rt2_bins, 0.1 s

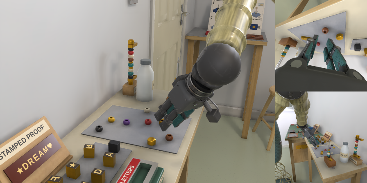R 556 -129 61, 54 -31 -78, 50 87 0, 29. Camera 327 518 399, 41 -83 -36, -89 -45 2

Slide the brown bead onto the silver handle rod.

0 128 128 124 128 128 128 190
